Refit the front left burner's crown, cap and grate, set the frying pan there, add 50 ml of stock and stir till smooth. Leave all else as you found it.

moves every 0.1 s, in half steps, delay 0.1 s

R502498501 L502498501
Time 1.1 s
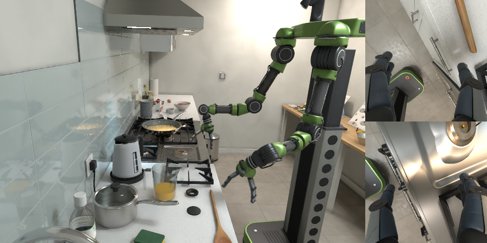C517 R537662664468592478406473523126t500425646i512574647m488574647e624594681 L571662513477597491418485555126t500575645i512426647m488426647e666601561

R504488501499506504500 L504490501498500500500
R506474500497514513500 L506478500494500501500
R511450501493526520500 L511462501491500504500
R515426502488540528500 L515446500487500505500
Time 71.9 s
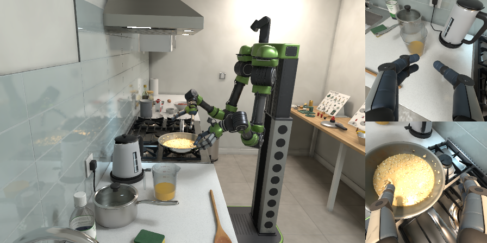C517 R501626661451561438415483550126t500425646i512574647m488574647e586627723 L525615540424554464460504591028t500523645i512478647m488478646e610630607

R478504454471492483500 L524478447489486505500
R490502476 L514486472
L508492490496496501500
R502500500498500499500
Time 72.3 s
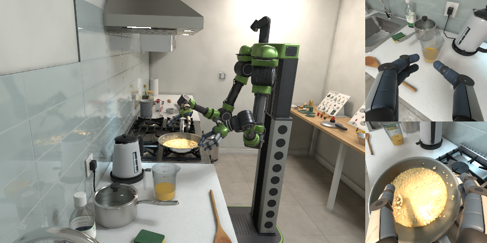C517 R497627652461555426412499547126t500425646i512574647m488574647e582625722 L529611531426550455453509588028t500523645i512478647m488478646e610630605

hold
hold
hold
hold
hold
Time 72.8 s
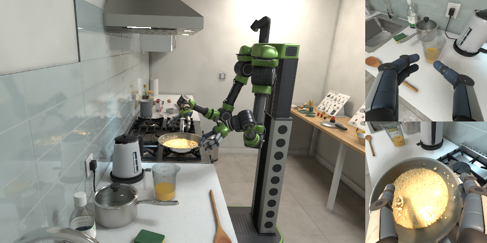C517 R497627652461555426412500547126t500425646i512574647m488574647e582625722 L529611531427550454452509587028t500523645i512478647m488478646e610630605

L503498503
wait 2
B500502500
B500507500
B500514500
B500522500
B500530500
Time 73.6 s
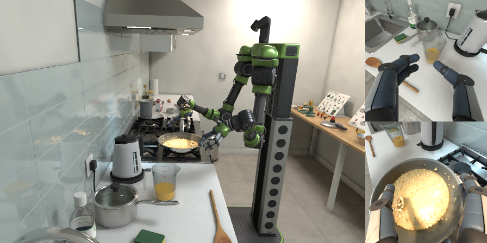C517 R497627649461555426412500547126t500425646i512574647m488574647e582625717 L529611528427550454452510587028t500523645i512478647m488478646e610630600

B500537500
B500543500
B500549500
B500553500
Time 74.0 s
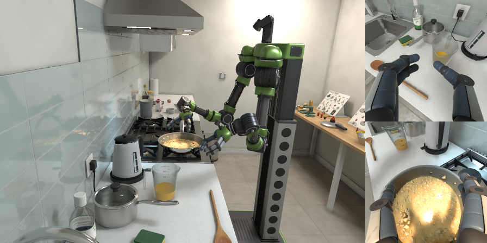C517 R498627632461555426412500547126t500425646i512574647m488574647e583625699 L530611511427550454452510587028t500523645i512478647m488478646e611630582

B500557500
B500561500
B500564500
L502500500 B500566501
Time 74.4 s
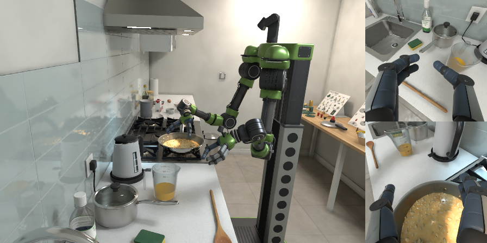C517 R498627608461555426412500547126t500425646i512574647m488574647e583625674 L530611486427550454452510587028t500523645i512478647m488478646e611630557

B500566501
B500566500
B500565500
R501498504 B500563500
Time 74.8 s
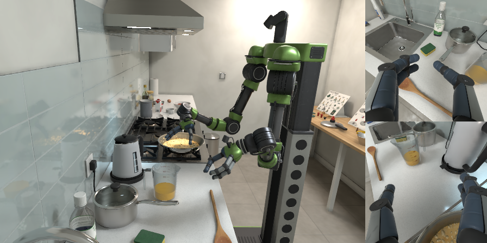C517 R499627582461555426412500547126t500425646i512574647m488574647e584625653 L531611461427550454452509587028t500523645i512478647m488478646e612630536

B500559500
B500555500
B500551500
B500546500
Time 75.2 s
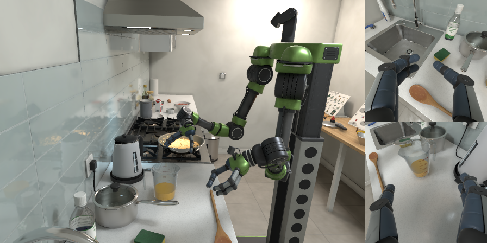C517 R499627557461555426412500547126t500425646i512574647m488574647e584625627 L532611436427550454452509587028t500523645i512478647m488478646e613630511

B500539500
B500533500
B500526500
B500518500
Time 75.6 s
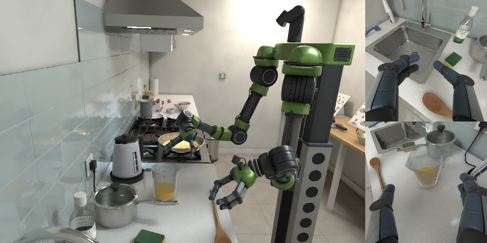C517 R500627538461555426412500547126t500425646i512574647m488574647e585625607 L532611417427550454452509587028t500523645i512478647m488478646e613630491

B500510500
hold
hold
hold
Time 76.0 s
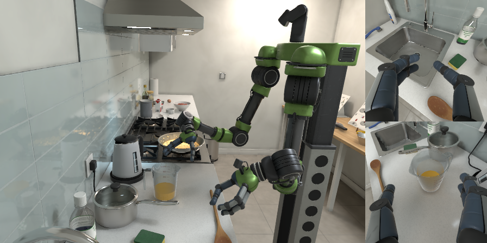C517 R500627535461555426412500547126t500425646i512574647m488574647e585625605 L532611413427550454452509587028t500523645i512478647m488478646e613630488

hold
hold
R499510494
R492524494
